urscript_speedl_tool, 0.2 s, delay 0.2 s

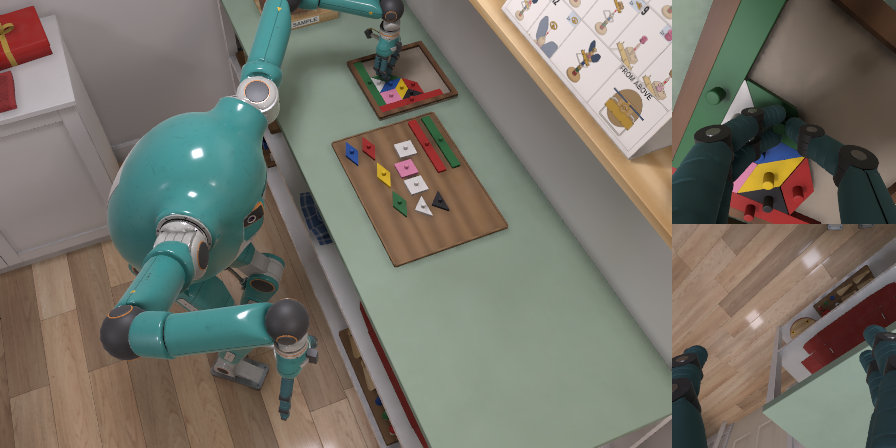R -92 1196 472, 0 100 0, 26 0 96, 126, tips 0 -75 146, 12 74 147, -12 74 147. L 137 1408 1536, 0 100 0, 63 0 78, 0, tips 0 9 146, 12 -7 147, -12 -9 147. Base. Camera 1443, -1 82 57, 100 1 0

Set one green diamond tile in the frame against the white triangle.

speedl(in_tool([0.000, 0.000, 0.000, 0.00, 0.00, 0.00]), a=5) # right
rq_move(0) # right
set_thumb([0.000, 0.000, 0.000]) # right
set_index([0.000, 0.000, 0.000]) # right
set_middle([0.000, 0.000, 0.000]) # right
speedl(in_tool([0.001, 0.001, -0.002, 0.00, 0.00, 0.00]), a=5) # left
rq_move(229) # left
set_thumb([0.000, 0.027, 0.001]) # left
set_index([0.000, -0.030, 0.001]) # left
set_middle([0.000, -0.020, 0.001]) # left
set_base([0.000, 0.000, 0.00])
